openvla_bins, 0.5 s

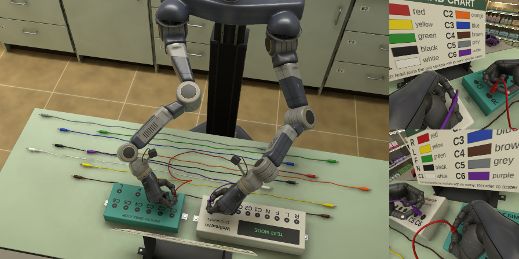R -64 240 1515, 77 32 55, 0 86 -50, 1, tips 13 35 106, 18 57 108, 6 45 63, -10 43 56, -22 42 51. L 50 258 1485, -64 25 73, 38 -72 58, 1, tips 17 -35 106, 19 -57 108, 6 -45 62, -10 -43 55, -22 -42 51. Base. Camera 1427, 1 -61 -80

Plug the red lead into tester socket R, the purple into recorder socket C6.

128 128 128 127 128 128 1 128 128 128 128 128 128 128 128 128 128 128 128 128 128 128 129 128 129 129 129 127 0 128 128 128 128 128 128 128 128 128 128 128 128 128 128 128 128 128 128
